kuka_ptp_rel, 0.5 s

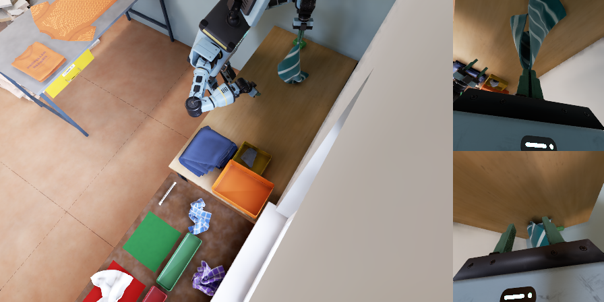R joints 100 75 -78 139 91 -55 -6, 377 -186 196, 21 57 -80, -93 36 0, 55. L joints 134 36 -74 95 110 -98 4, 484 134 420, 14 -26 -96, 88 47 0, 3. Torso joints 436. Base. Camera 821 -1176 1725, -23 32 -92, 85 53 -3

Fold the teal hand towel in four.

R: PTP_REL {A1 -0.06, A2 0.20, A3 0.01, A4 0.10, A5 0.05, A6 0.06, A7 -0.11}
L: GRIP(0.0)
